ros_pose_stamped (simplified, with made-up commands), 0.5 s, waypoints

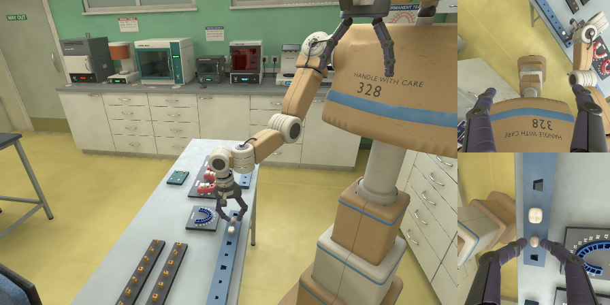R 423 -299 60, -9 11 -99, 61 -78 -15, 21, tips 0 -19 146, 0 18 146. L 281 -43 575, 0 0 -100, 0 -100 0, 126, tips 0 75 146, 0 -74 147. Base. Camera 880 218 679, -58 -67 -46, -75 67 -3
right_pose: {position: {x: 0.4231, y: -0.2995, z: 0.0599}, orientation: {x: -0.942, y: -0.326, z: 0.025, w: 0.069}}
right_gripper: {position: 0.0208}
right_thumb: {thumb_x: 0.0000, thumb_y: -0.0192, thumb_z: 0.1460}
right_index: {index_x: 0.0000, index_y: 0.0183, index_z: 0.1465}
left_pose: {position: {x: 0.2812, y: -0.0432, z: 0.5752}, orientation: {x: -1.000, y: 0.000, z: 0.001, w: 0.001}}
left_gripper: {position: 0.1261}
left_thumb: {thumb_x: 0.0000, thumb_y: 0.0746, thumb_z: 0.1460}
left_index: {index_x: 0.0000, index_y: -0.0740, index_z: 0.1466}
base: {forward: 0.0000, left: 0.0000, turn_left: 0.000}

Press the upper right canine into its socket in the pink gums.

right_pose: {position: {x: 0.4228, y: -0.2991, z: 0.0569}, orientation: {x: -0.942, y: -0.327, z: 0.024, w: 0.068}}
right_gripper: {position: 0.0000}
right_thumb: {thumb_x: 0.0000, thumb_y: -0.0098, thumb_z: 0.1442}
right_index: {index_x: 0.0000, index_y: 0.0076, index_z: 0.1437}
left_pose: {position: {x: 0.2809, y: -0.0431, z: 0.5752}, orientation: {x: -1.000, y: 0.000, z: 0.002, w: 0.001}}
base: {forward: -0.0001, left: 0.0000, turn_left: 0.000}
